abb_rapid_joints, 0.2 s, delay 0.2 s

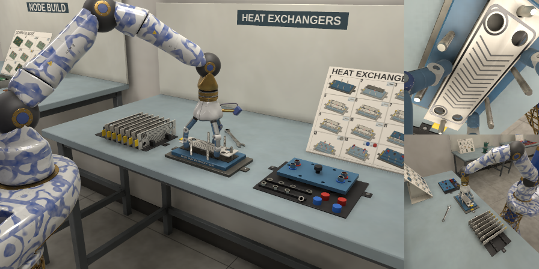R joints 32 43 -29 87 24 57 134, 386 -412 51, 0 0 -100, -92 38 0, 96, tips 0 -34 147, 57 36 147, -57 36 146. Torso joints 505. Base. Camera -675 -660 496, 91 23 -35, 24 -97 -1
MoveAbsJ [32.2,42.7,-29.5,86.6,23.6,56.9,134.3], vmax, fine, tool0;
g_MoveTo 96.5;
Set_thumb [0.0,-34.0,147.0];
Set_index [56.8,36.2,146.6];
Set_middle [-56.9,36.0,145.9];
Set_torso [504.5];
Set_base [0.0,0.0,0.0];

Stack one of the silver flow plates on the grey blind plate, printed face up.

MoveAbsJ [32.3,43.4,-29.2,87.3,24.1,55.4,133.8], vmax, fine, tool0;
g_MoveTo 94.9;
Set_thumb [0.0,-33.1,147.0];
Set_index [56.8,35.2,146.6];
Set_middle [-55.9,35.9,146.0];
